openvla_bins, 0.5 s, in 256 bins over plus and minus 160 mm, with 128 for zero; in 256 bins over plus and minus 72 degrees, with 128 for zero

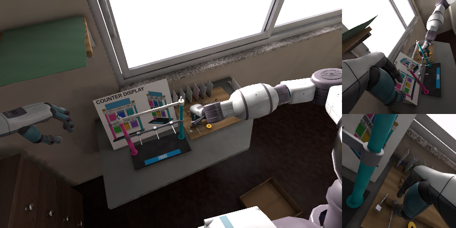R 144 47 1005, 5 60 80, -33 -74 58, 11, tips 21 35 153, 24 80 155, 9 54 93. L -352 61 553, 16 49 86, -53 78 -34, 24, tips 21 -35 153, 30 -80 155, 6 -80 155. Base. Camera 865, -5 -64 -77

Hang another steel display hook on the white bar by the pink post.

128 134 135 128 128 128 22 128 129 128 128 126 128 128 128 128 128 128 128 128 128 128 53 128 128 128 128 128 128 128 128 128 128 128 128
